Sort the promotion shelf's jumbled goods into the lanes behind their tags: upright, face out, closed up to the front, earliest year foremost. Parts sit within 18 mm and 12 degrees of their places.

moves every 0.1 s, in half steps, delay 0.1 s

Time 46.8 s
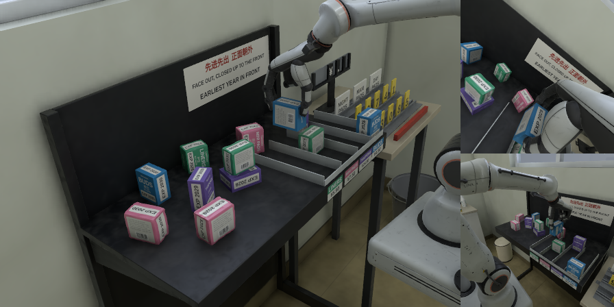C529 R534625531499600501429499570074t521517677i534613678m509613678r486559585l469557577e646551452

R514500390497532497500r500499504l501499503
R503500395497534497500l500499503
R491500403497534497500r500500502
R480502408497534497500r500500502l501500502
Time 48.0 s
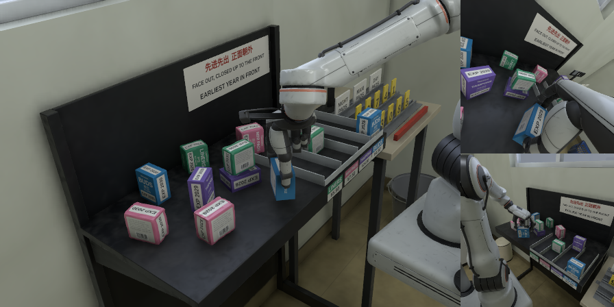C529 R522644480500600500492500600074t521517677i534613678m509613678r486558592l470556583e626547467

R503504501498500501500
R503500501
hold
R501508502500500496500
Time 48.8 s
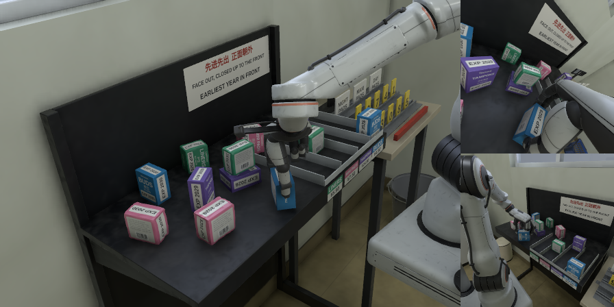C529 R522649481505600500493500600074t521517677i534613678m509613678r486558592l470556583e621547466

hold
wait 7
Rt500501500i500499500
Rt500498500i500504500m500504500r500499501l501500501
Rt500493500i500510500m500510500r500499502
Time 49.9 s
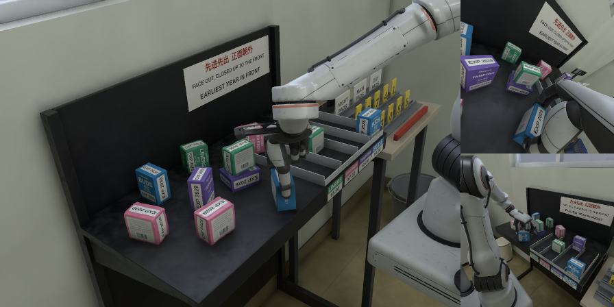C529 R522649481506600501493500600075t521516677i534613678m509613678r486558592l470556583e621547466

Rt500490500i500512500m500513500l500500501
hold
hold
R501482502
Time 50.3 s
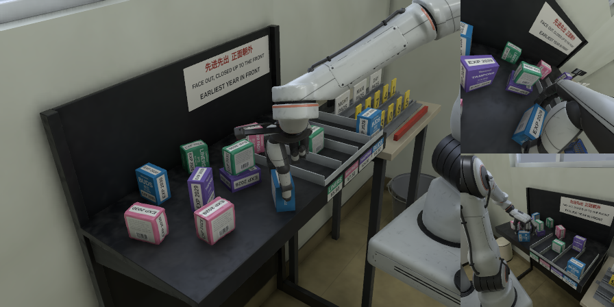C529 R522649481506600501493500600097t521507677i534625679m509626678r486557594l469556584e621547466

R502442499
R500412515499498507500
R496414554493492519500
R491440592488488527500
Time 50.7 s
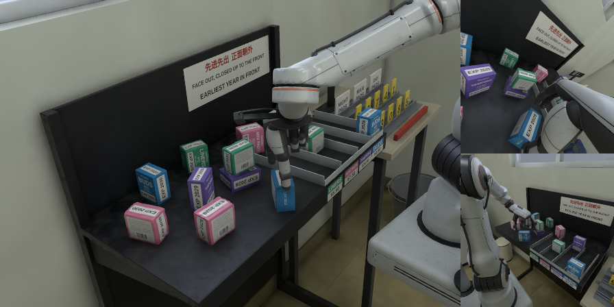C529 R521636483502600500491501600098t521506677i534625678m509626678r486557594l469556584e630547467

R489470606488488532500
R486492605489488534500
R486502605490486535500
R489502606492488536500
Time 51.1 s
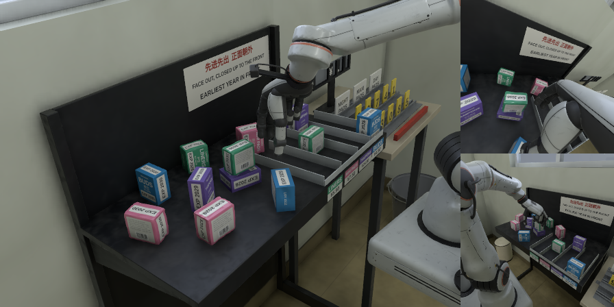C529 R517631504480597488480508598098t521506677i534625678m509626678r486557594l469556584e642549463

R489500602494490536500
R491500590497492532500
R492500578500496529500
R494502569501498526500
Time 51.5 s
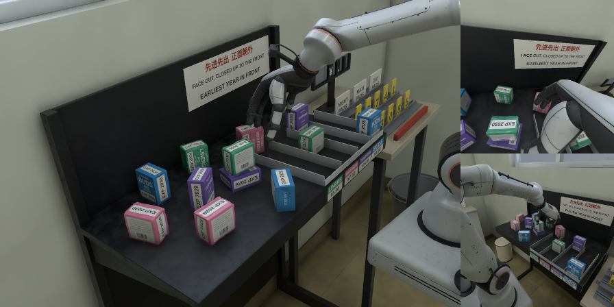C529 R512631523460589479469508595098t521506677i534625678m509626678r486557594l469556584e640549458

R497502561502498523500
R498502554500500520500
R498502549501500517500
R497504547500500515500
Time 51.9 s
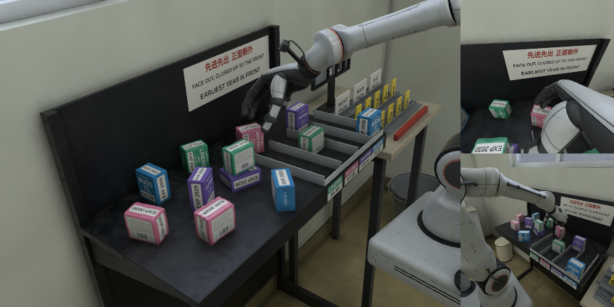C529 R510630535447582477466504594098t521506677i534625678m509626678r486557594l469556584e635548458

R498506545499500516500
R497506541498500514500
R498510538498500514500
R496520535500498513500
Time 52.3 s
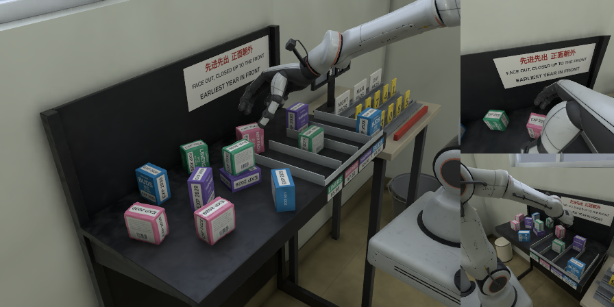C529 R508631544439575475464502593098t521506677i534625678m509626678r486557594l469556584e629547462

R498524529499500512500
R499516518
hold
hold
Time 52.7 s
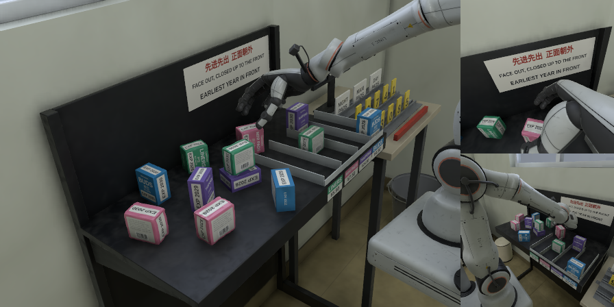C529 R507635549434571474463500593098t521506677i534625678m509626678r486557594l469556584e626547466

hold
hold
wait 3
Rt500502500i500499500m500497500
Rt500508500i500493500m500491500
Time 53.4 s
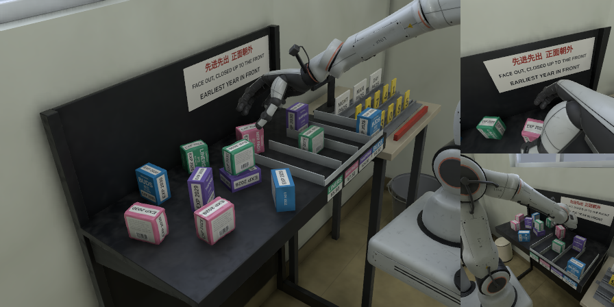C529 R507635549434571474464500593098t521507677i534625678m509626678r486557594l469556584e626547466

Rt500511500i500490500m500489500
Ri500497500m500495500
Rt500502500i500496500m500497500
Rt500498499i500500499m500498499
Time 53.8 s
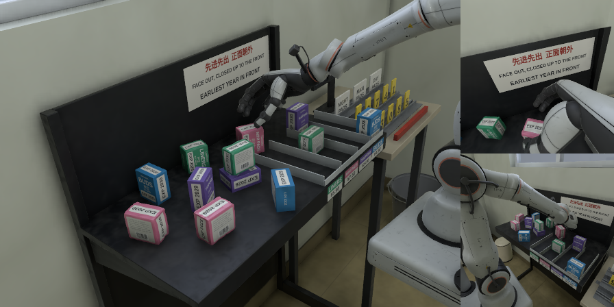C529 R507635549434571474464500593079t521516677i534617678m509616678r486557594l469556584e626547466

Rt501502499i500497499m500496499r500501499l501500499
Rt500502500i500499500m499500500r500501500l501500500
R501504497t500503500i500498500m500499500
R496526495501498502500t500500501i500499500m500501500r500500501
R493550494m500501500
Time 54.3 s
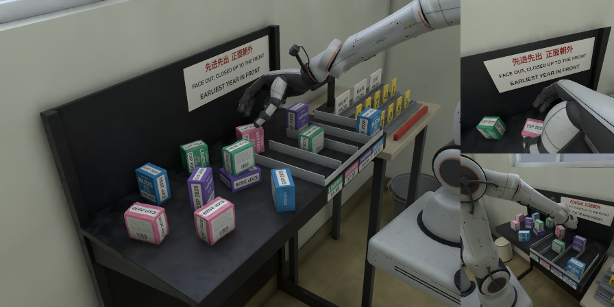C529 R507635548434571474464500593075t521518676i534615678m509614678r486558593l470556584e625547467

R494564496
R499562498
R502548499t500500499
R504530500
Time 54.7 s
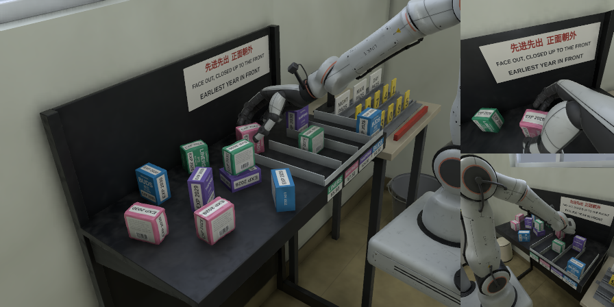C529 R506649548434571474463500593076t521517677i534615678m509615678r486557594l470556584e620548473

R504514500
hold
hold
Rt500501500m500499500
